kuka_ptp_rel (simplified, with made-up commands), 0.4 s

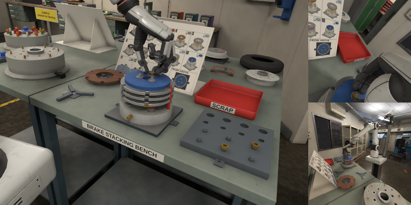R joints 11 6 118 -60 52 75, 557 -195 1038, -1 0 -100, 37 -93 -1, 19, tips 21 47 176, 34 87 178, 9 86 177, -14 56 92, -30 54 83. Torso joints 562. Base. Camera -93 -377 1264, 86 22 -46, 28 -96 7

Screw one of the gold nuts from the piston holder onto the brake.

PTP_REL {A1 -0.38, A2 0.62, A3 -0.35, A4 -0.50, A5 1.15, A6 1.39}
GRIP(11.9)
SET_thumb({thumb_x 0.1, thumb_y 3.9, thumb_z 0.0})
SET_index({index_x 0.0, index_y -5.1, index_z 0.0})
SET_middle({middle_x 0.0, middle_y -4.1, middle_z 0.0})
SET_ring({ring_x 0.0, ring_y 0.3, ring_z 1.1})
